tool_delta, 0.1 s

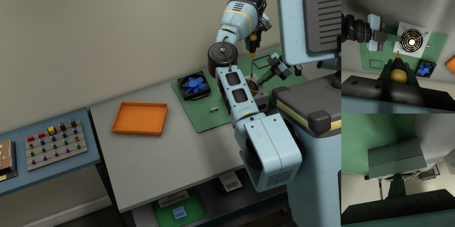R 234 1122 1231, -78 60 -19, 24 0 -97, 0. L 204 966 1277, 1 100 0, -97 1 -24, 31. Base. Camera 1235, -9 71 69, 99 13 0

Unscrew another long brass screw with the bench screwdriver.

R507500504500502501501 L499499504500500486469 B500500500
